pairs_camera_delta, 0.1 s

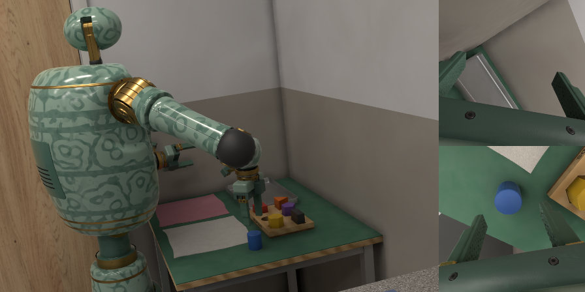R 99 208 1562, 14 96 23, 49 -27 83, 68. L -100 31 2038, 89 -16 42, 25 -59 -77, 110. Base. Camera 656, -12 -97 -22

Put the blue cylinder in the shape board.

R: position x=-2 y=+2 z=-4 rotation rx=-0.1 ry=+0.2 rz=+0.4 | L: position x=+0 y=+0 z=+0 rotation rx=+0.0 ry=-0.1 rz=+0.0
